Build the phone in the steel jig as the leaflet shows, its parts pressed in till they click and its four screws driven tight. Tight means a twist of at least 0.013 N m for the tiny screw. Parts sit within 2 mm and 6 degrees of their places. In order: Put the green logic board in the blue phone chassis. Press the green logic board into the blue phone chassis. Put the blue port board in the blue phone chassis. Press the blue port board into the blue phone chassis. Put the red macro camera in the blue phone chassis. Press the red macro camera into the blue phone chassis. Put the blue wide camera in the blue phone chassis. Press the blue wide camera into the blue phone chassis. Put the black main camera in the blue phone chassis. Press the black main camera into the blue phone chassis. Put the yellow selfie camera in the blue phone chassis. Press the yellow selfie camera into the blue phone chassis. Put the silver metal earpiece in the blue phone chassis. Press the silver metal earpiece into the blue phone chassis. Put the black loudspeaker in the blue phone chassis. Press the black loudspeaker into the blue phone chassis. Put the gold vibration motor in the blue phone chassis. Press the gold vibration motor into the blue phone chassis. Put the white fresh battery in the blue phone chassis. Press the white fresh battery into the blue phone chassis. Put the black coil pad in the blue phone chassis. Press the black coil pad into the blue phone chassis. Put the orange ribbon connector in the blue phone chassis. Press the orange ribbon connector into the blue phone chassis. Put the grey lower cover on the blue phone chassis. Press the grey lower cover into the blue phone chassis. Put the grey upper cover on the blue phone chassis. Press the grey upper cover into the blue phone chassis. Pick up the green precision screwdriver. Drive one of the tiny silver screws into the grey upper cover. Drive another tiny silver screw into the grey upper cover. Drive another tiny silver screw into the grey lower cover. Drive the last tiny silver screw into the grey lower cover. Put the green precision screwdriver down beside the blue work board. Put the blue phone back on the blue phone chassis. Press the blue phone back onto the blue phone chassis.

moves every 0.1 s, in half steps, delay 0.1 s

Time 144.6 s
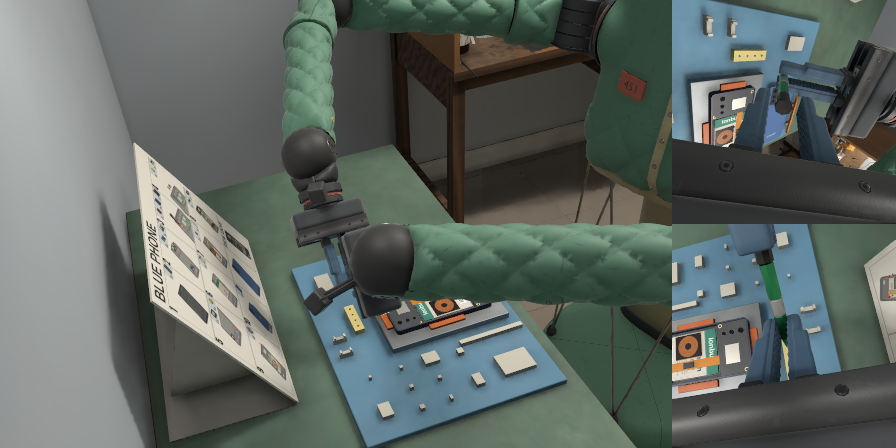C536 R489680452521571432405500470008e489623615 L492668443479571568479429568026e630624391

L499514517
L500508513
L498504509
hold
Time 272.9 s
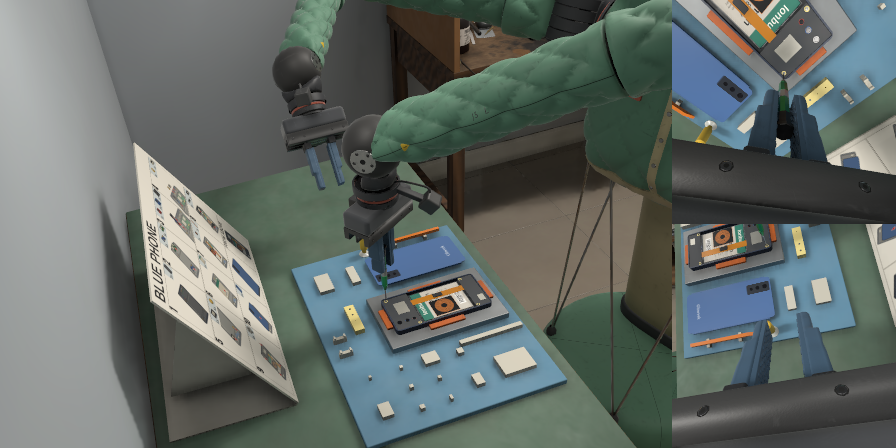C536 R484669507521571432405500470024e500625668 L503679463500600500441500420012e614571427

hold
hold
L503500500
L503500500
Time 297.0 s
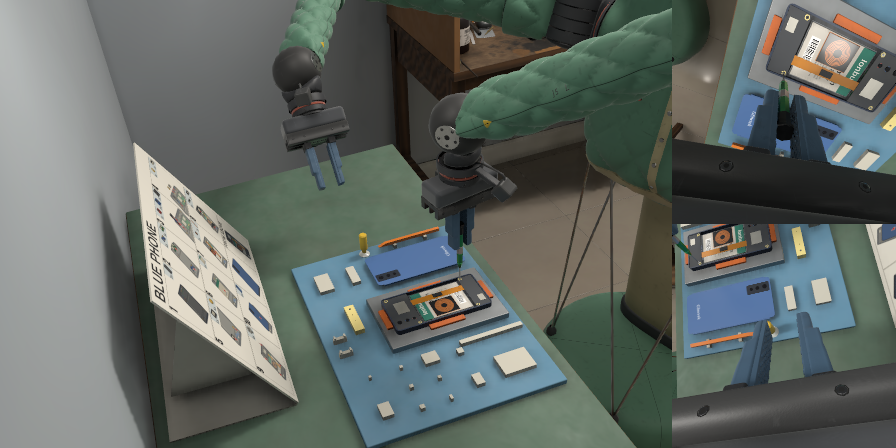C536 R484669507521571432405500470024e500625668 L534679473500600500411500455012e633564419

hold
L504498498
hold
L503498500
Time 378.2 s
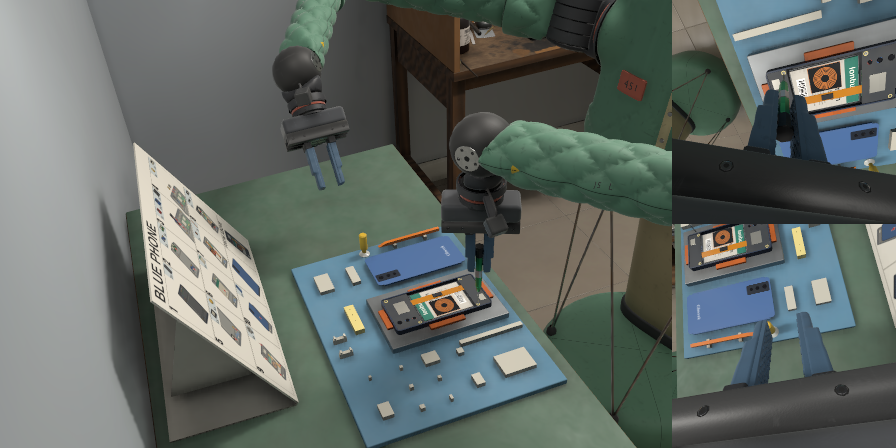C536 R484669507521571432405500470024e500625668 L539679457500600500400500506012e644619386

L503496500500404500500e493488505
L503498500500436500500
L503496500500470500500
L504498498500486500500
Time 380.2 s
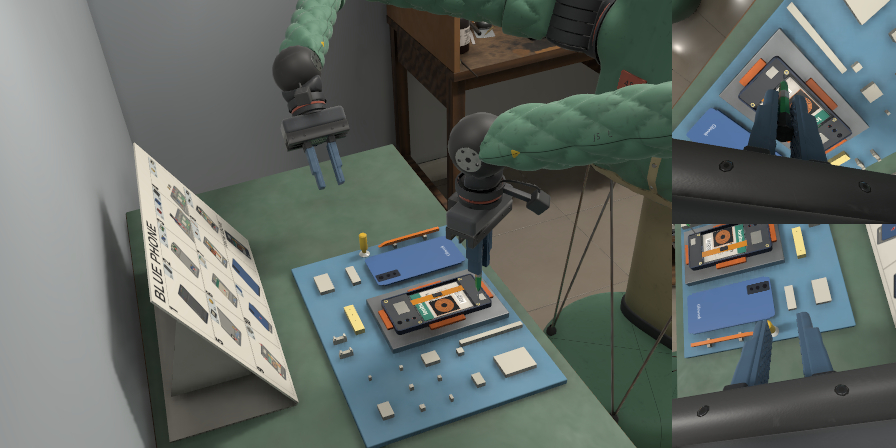C536 R484669507521571432405500470024e500625668 L539680458500600500436500424012e645582401

L502496497e488496509
Le487506500
hold
L504498501
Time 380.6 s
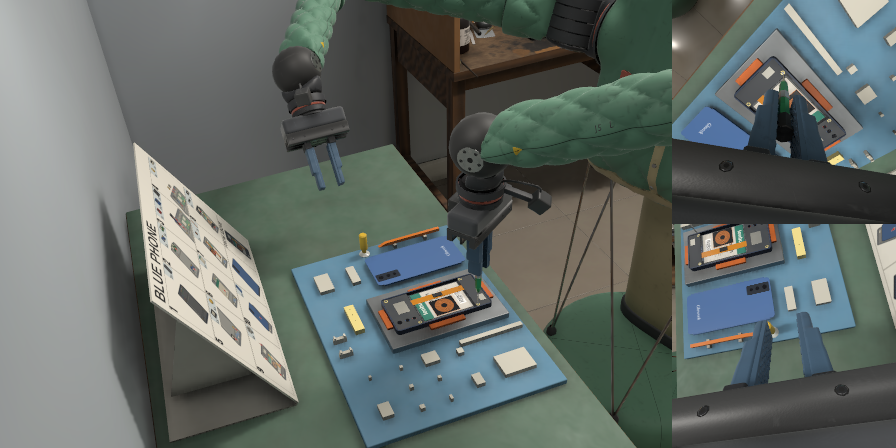C536 R484669507521571432405500470024e500625667 L539679457500600500437500423012e645576404

L503500500
L503500500
L503502500
L504502498
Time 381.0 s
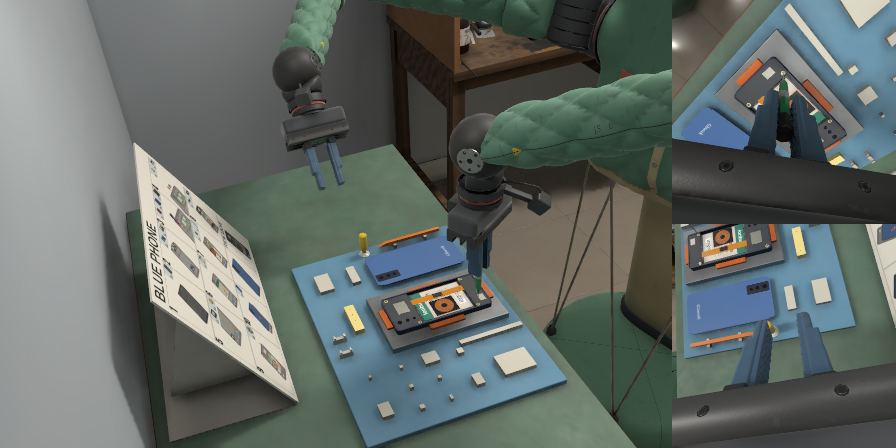C536 R484669507521571432405500470024e500625668 L539680457500600499437500423012e644576404

hold
hold
L502498501
L503498502
hold
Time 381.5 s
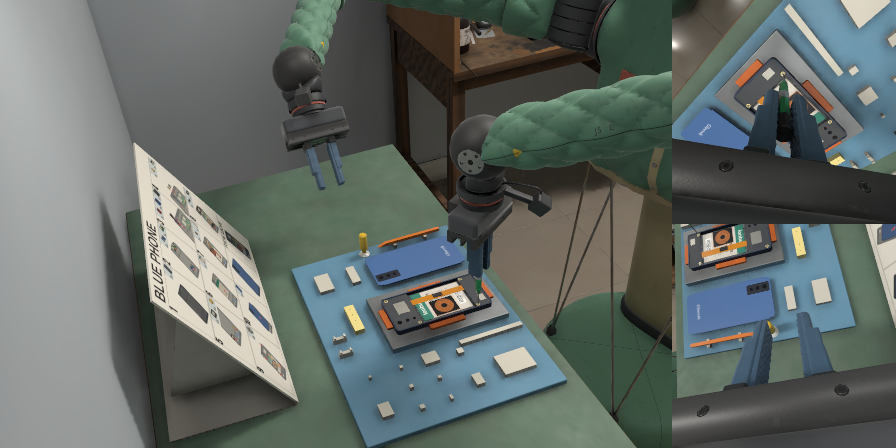C536 R484669507521571432405500470024e500625668 L539680457500600500437500423012e644576404

L501498498
hold
L503498500
hold
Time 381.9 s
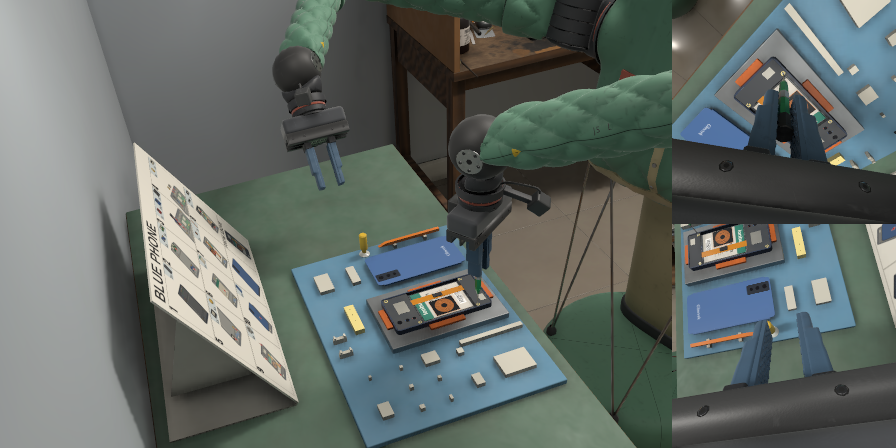C536 R484669507521571432405500470024e500625668 L539680457500600500437500423012e644576404

L506498499
L504498498
L501498498
L502498501
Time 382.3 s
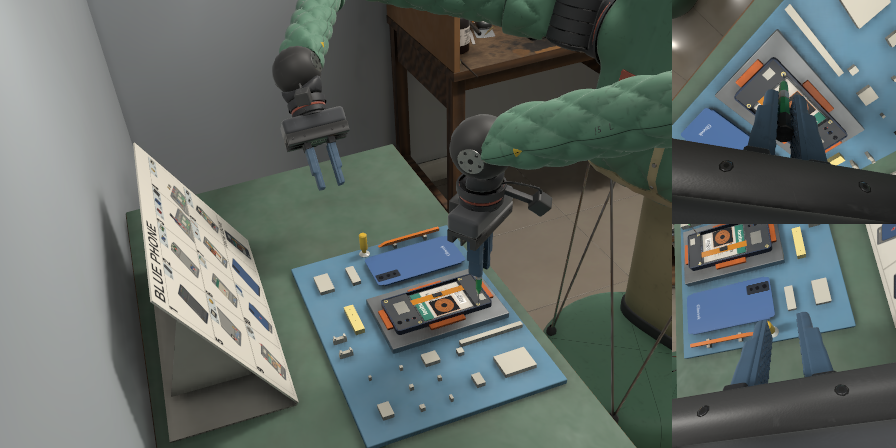C536 R484669507521571432405500470024e500625668 L540680457500600499437500423012e645576404

L504498501
hold
L503500500
hold
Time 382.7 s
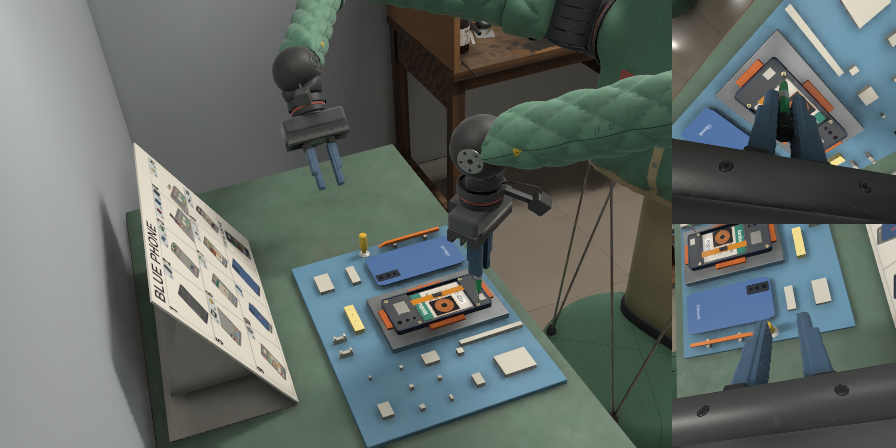C536 R484669507521571432405500470024e500625668 L540680457500600499437500423012e644576404

hold
L500498500
hold
hold
L506496499
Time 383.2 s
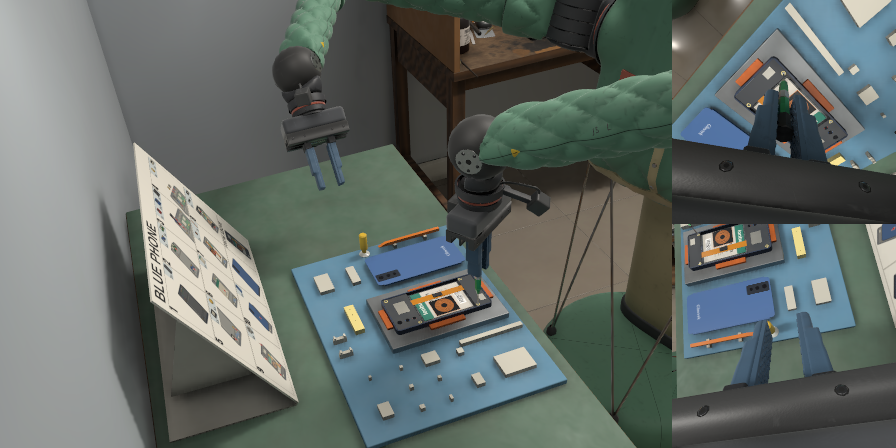C536 R484669507521571432405500470024e500625668 L539680457500600499437500423012e644576404

L503496500
hold
L503498500
L504498501
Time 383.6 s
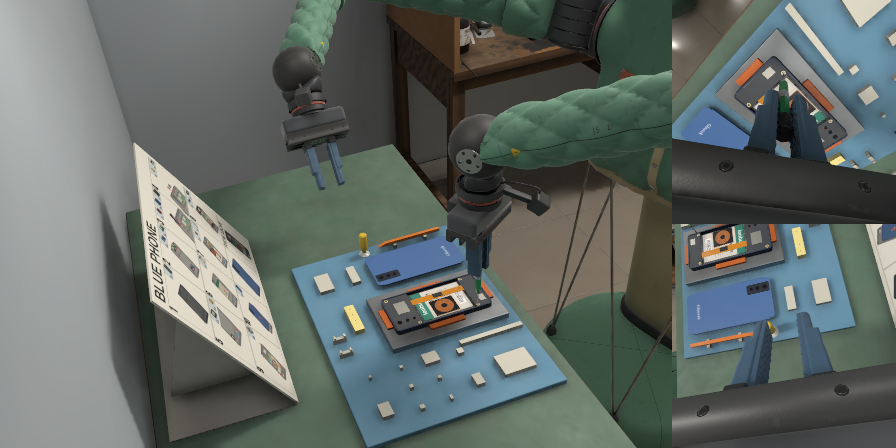C536 R484669507521571432405500470024e500625668 L539680457500600499437500423012e644576404

hold
L504498498
L503498500
L502498501
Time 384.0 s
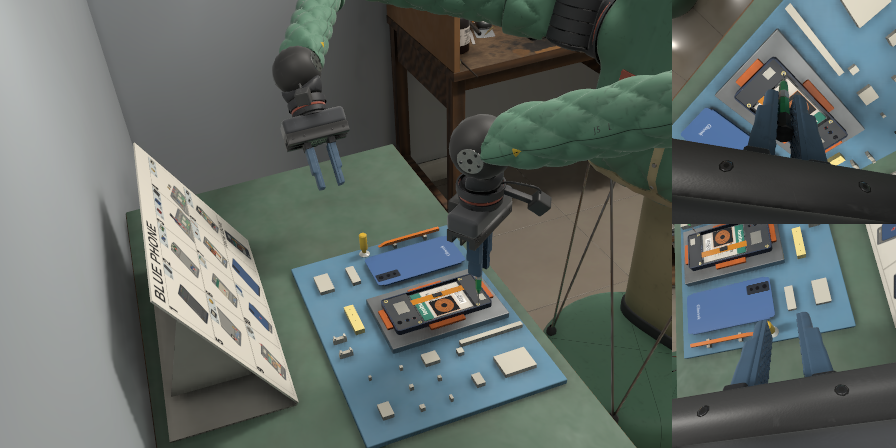C536 R484669507521571432405500470024e500625668 L539680457500600499437500423012e644576404

hold
L503498500
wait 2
L503500500
L504502498502502501500
L504502498503518500500
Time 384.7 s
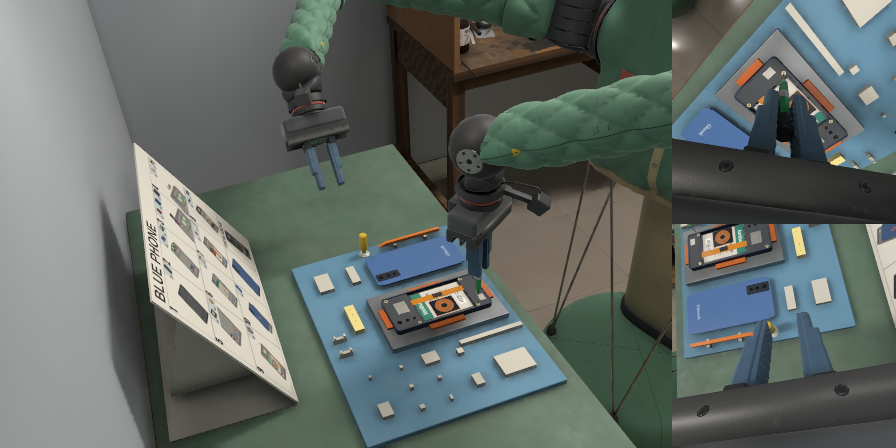C536 R484669507521571432405500470024e500625668 L539680457500600499437500423012e644577404

L504502498501540498500e486522492
L503502500500570500500
L504502501500594500500e490544480
L503502500500606500500
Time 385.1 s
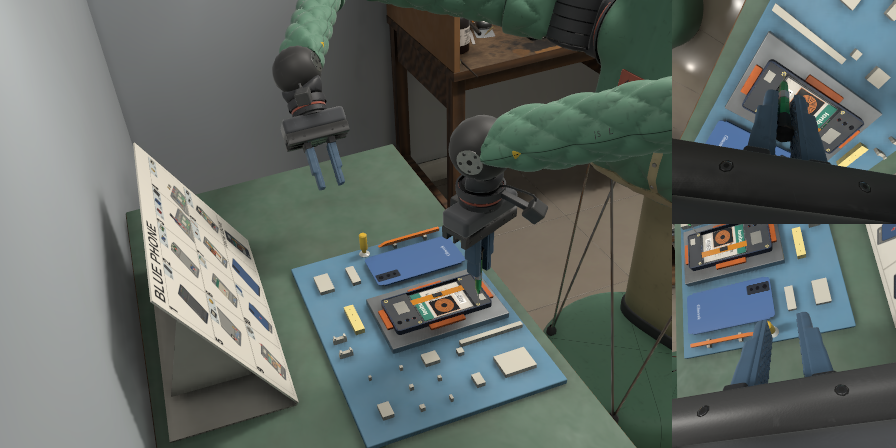C536 R484669507521571432405500470024e500625668 L539680457500600500416500445012e645580402

L503502500500606500500e489546479
L503502500500606500500
L503502500500606500500e491540483
L503502500501606498500
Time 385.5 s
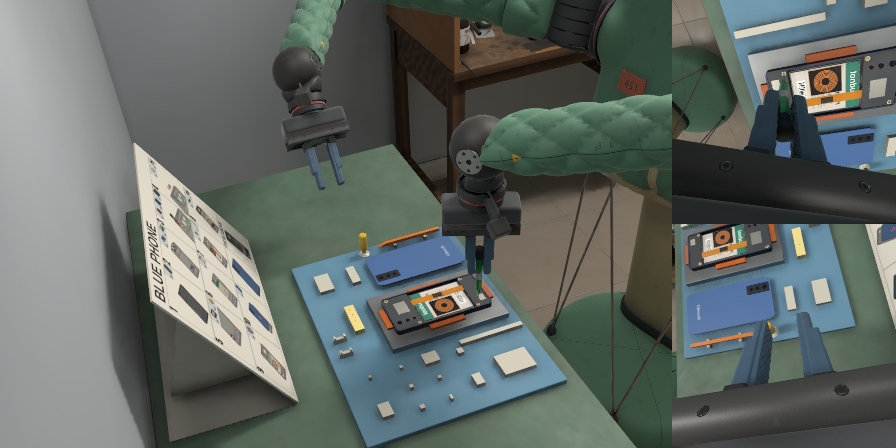C536 R484669507521571432405500470024e500625668 L539680457500600500402500522012e645588397

L503502500501608498500e490542484
L503502500502606501500e491538485
L503502500502608501500
L503502500500606500500e489538489
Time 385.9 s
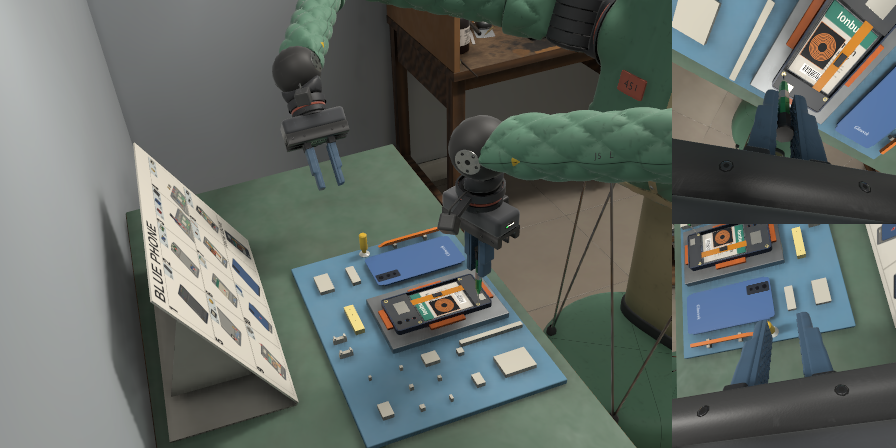C536 R484669507521571432405500470024e500625668 L539680457500600500448500586012e645595394

L503502500500606500500e489532491
L503502500500608500500
L503502500500608500500e489534491
L503502500502608501500
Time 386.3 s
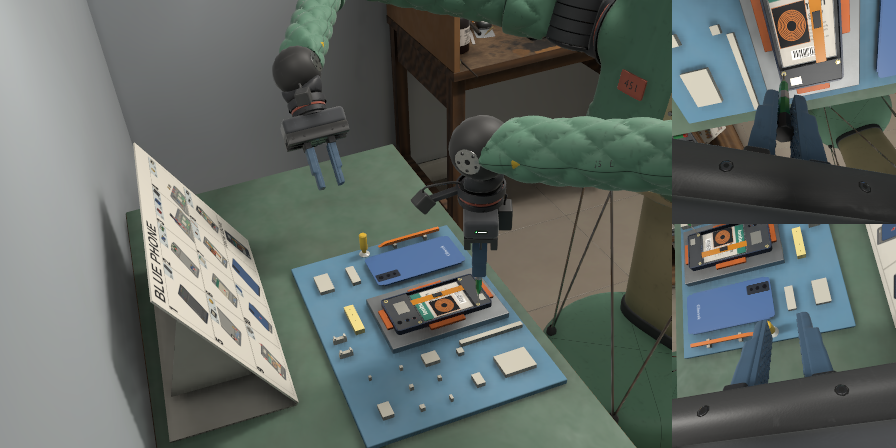C536 R484669507521571432405500470024e500625668 L539680457500600500525500597012e645601391

L503502500502608501500e491532493
L503502500500606500500
L503502500500608500500e489530494
L503502500500606500500
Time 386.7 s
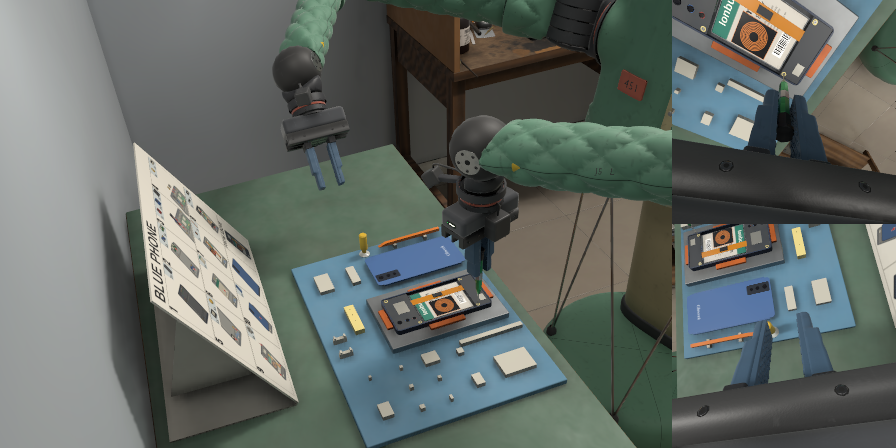C536 R484669507521571432405500470024e500625668 L539680457500600500588500548012e645606390

L503502500500608500500e488528496
L503502500500608500500
L503502500502606501500e491526495
L503502500502608501500
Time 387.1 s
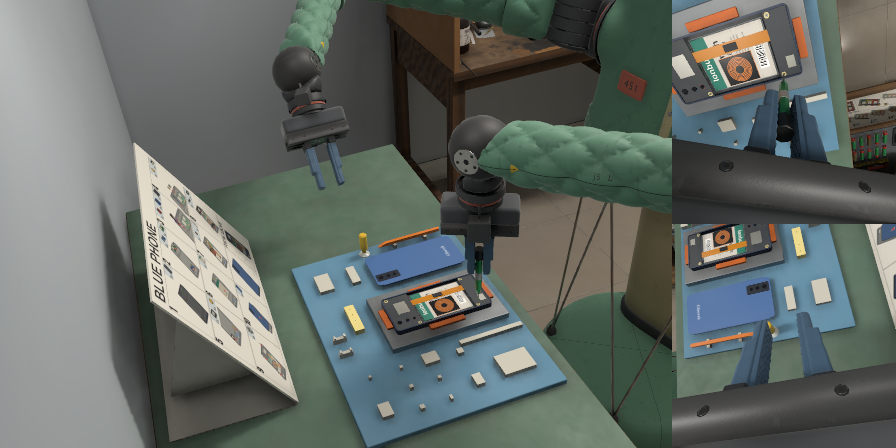C536 R484669507521571432405500470024e500625668 L539681457501600500595499470012e645611388

L503502500500608500500e490526497
L503502500500606500500
L503502500500608500500e494526495
L504502498502606501500
